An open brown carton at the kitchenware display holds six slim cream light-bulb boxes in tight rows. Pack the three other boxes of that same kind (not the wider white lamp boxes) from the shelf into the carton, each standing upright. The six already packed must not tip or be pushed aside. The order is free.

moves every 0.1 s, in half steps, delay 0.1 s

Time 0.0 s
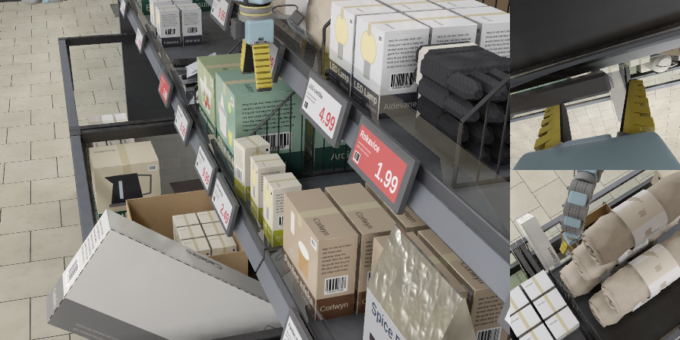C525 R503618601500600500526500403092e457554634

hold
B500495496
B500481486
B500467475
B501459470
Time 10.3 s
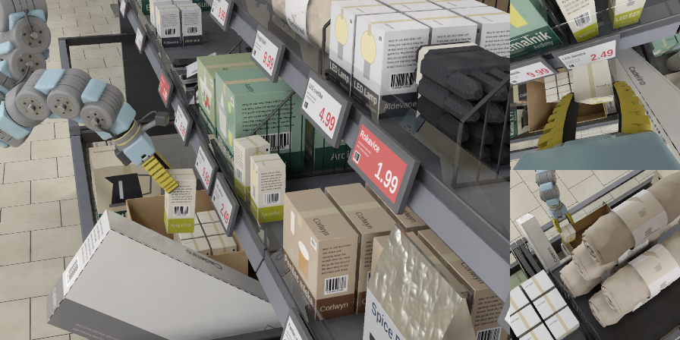C525 R454678608555582514526499404060e366646615

R465552573e460522550
R467550569500498504500e460518546
R474538553500500504500
R480526535
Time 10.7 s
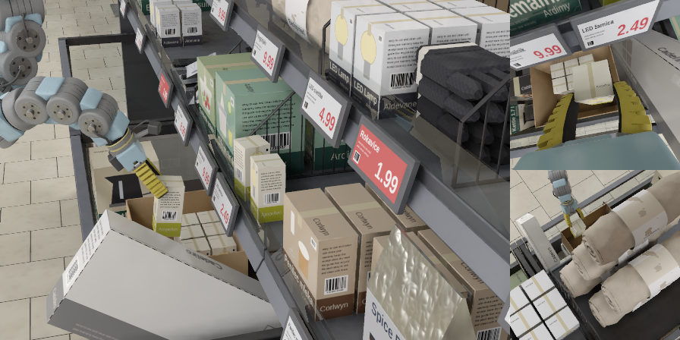C525 R447689624552584514527499404060e358650626

R491512516
hold
hold
hold
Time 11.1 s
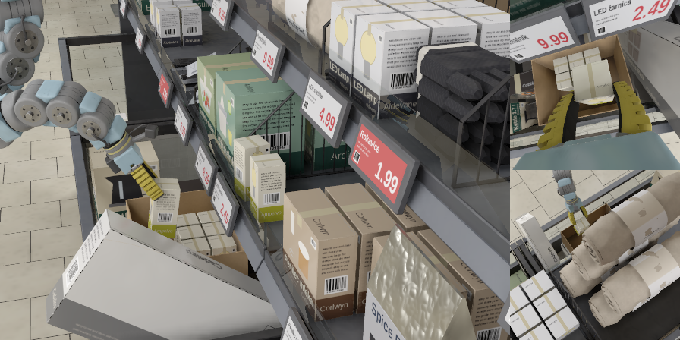C525 R445692627551585514526500404060e357651628

R491512518500500496500
R482528535502500492500
R476544555504500490500
R475552563502500490500
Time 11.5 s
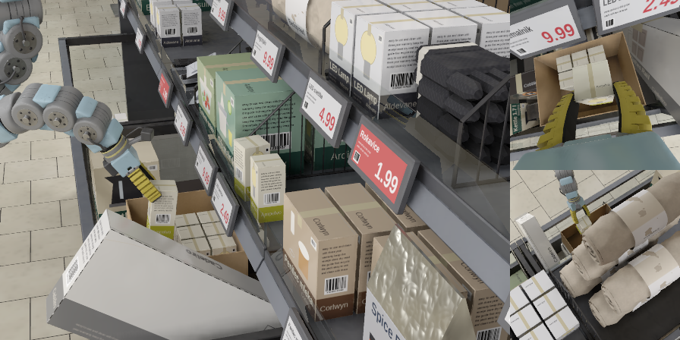C525 R442698634555582515527500404060e350654635

R475558571
R479560571
R481560571
R481558571
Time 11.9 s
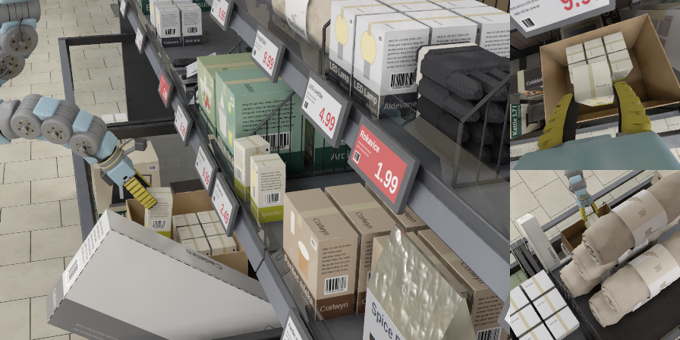C525 R437711650557581516527500404060e343659647

R481558569
R483558567
R488554552
R492546536
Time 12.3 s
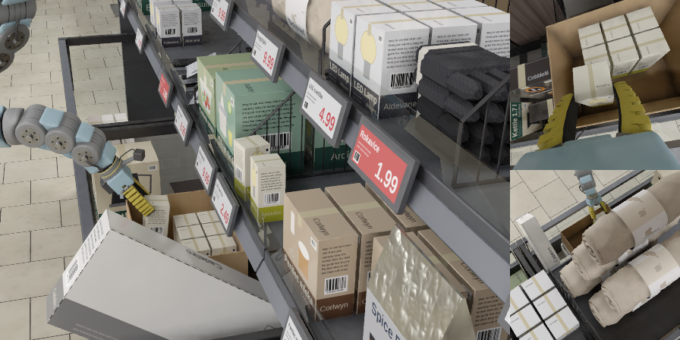C525 R433724665557581516527500404060e339666656

R497544518
R498546510500500500500
R502540504
R502534502500500500512
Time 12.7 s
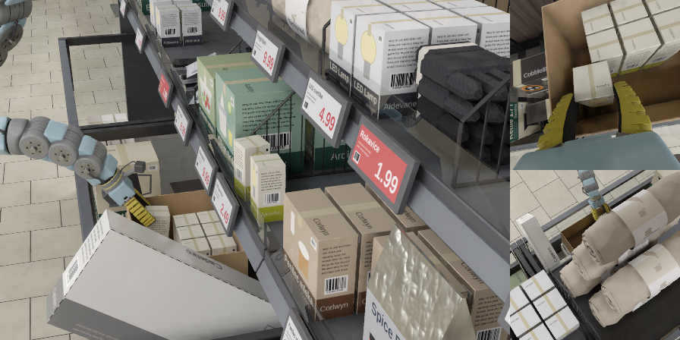C525 R433734667557580516527500404060e340671657

R500522500
hold
hold
hold
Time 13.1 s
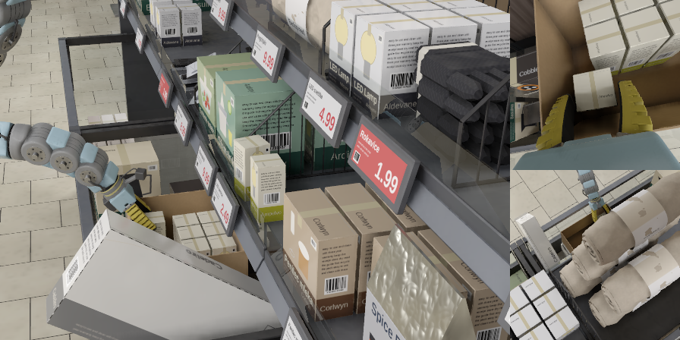C525 R433737667557580516527500404072e340673658

hold
hold
hold
R500476500
R500452498
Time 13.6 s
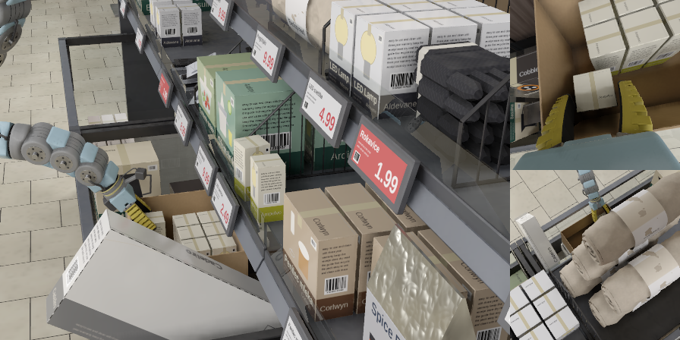C525 R433737667557580516527500404072e340673658

R500438494
R500430492
R511428476
R520432447
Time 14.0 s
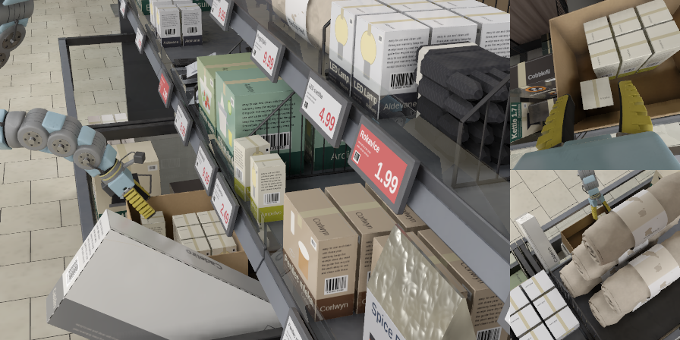C525 R433723666557580515527500404072e339665656

R529432421
R532436415
R534434415
R534436417
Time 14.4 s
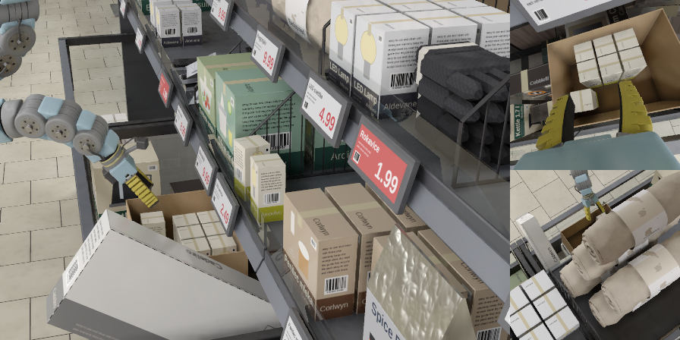C525 R440706650557580516527500404072e347657643

R535436419
R537434422498500502500
R541432426498500504500
R545430428500502506500
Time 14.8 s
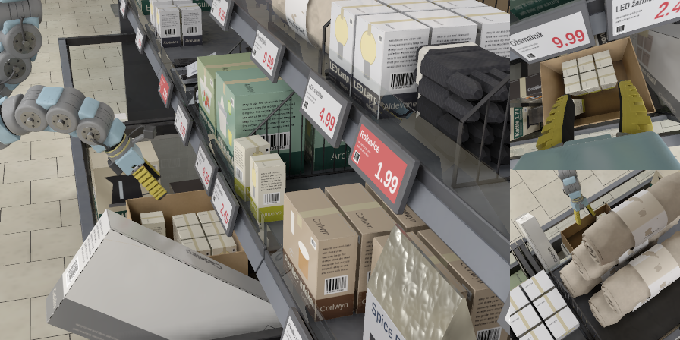C525 R446694634557581516527500404072e355654633

R549428432498502506500
R549430436498500506500e569446429
R551432438498500506503e565432429
R555432434498502506500e567432437
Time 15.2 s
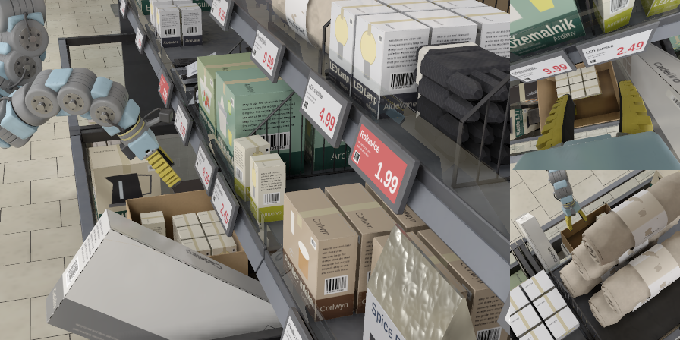C525 R458676617553584515527501404072e373642613

R559434436498502504500e568434445
R561438437
R563442435498502502500e572436465
R567444433
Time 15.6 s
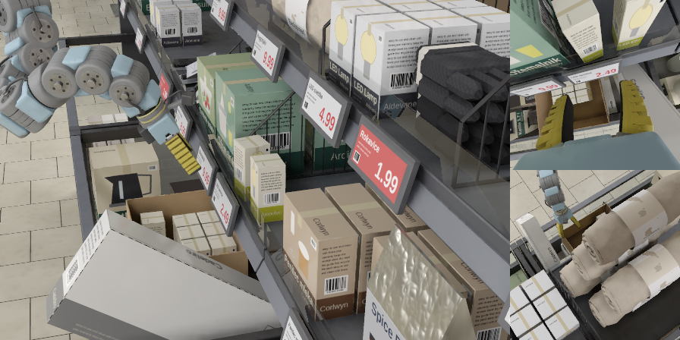C525 R471661603551585515527501404076e390628603

R569446435
R567454439
R558464446
R542476462
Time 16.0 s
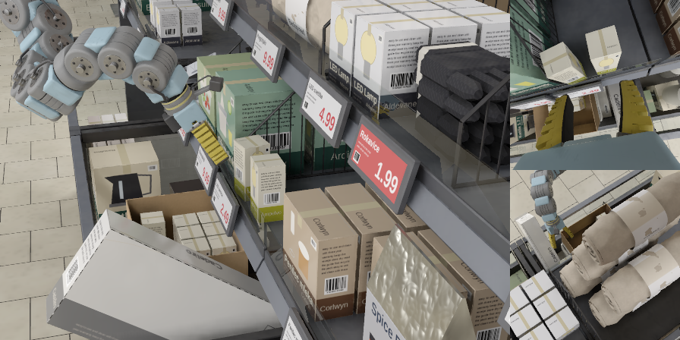C525 R485651590551585515527501404076e404620600

R523488477
hold
R500500498498500498500
R500502500
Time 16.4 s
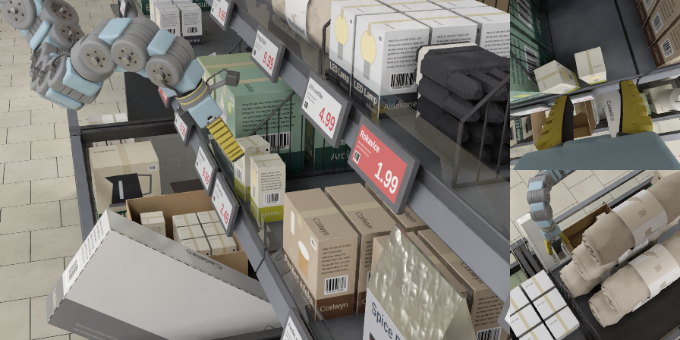C525 R491647584551585514526501403076e412616599

hold
R508508502498500502500
R522520507498502506500
R536532512498502510500
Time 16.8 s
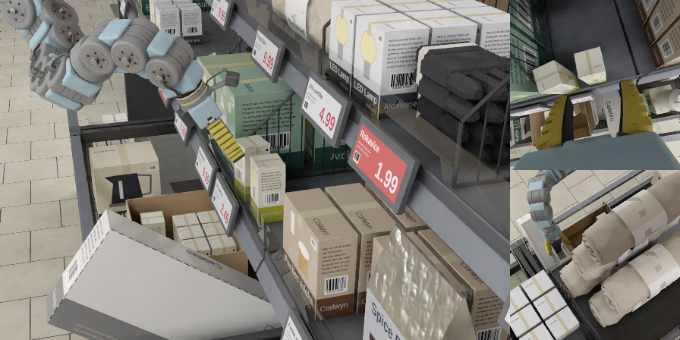C525 R492649585550585513526500403076e415616601

R543540514498502510500
R543542514498502508500
R538540512498502506500
R532534507
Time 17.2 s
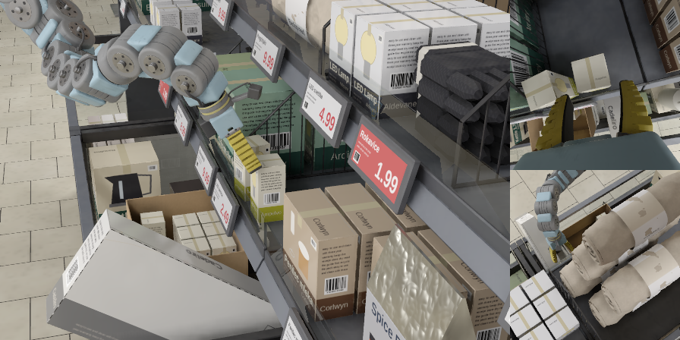C525 R502657588545589512525501403076e427618607

R526528505
R520518505498500500500
hold
hold
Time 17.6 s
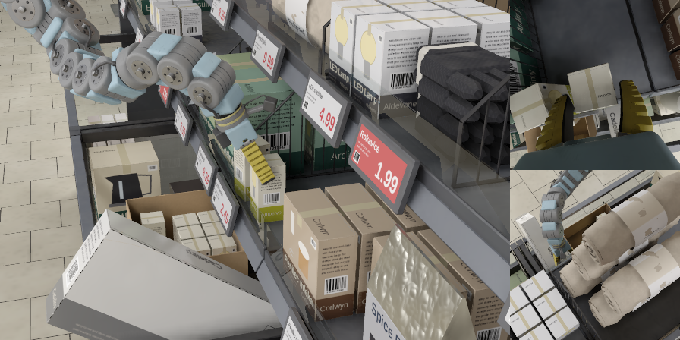C525 R507663589544589512525500403076e431620610

hold
hold
R500500500500500500482
hold
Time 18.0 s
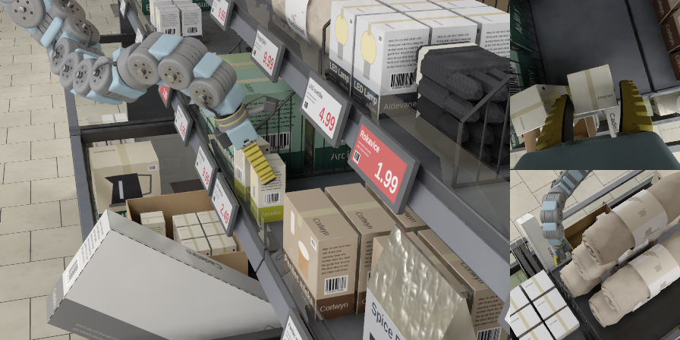C525 R507662589544589511525500403076e431620610

hold
hold
hold
hold
R502488500500500500495
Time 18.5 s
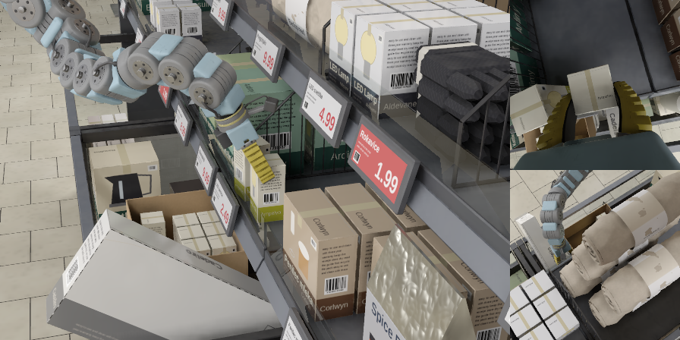C525 R507663589544589511525500403060e431620610

R502466500
R502442500
R502422500
R488420501
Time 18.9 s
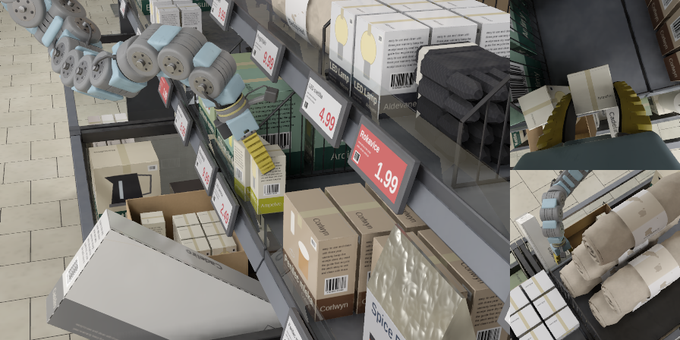C525 R507653589544589511525500403059e432613609

R462434500502498498500
R432460497502498494500
R406488496504498494500
R394508501504498494500
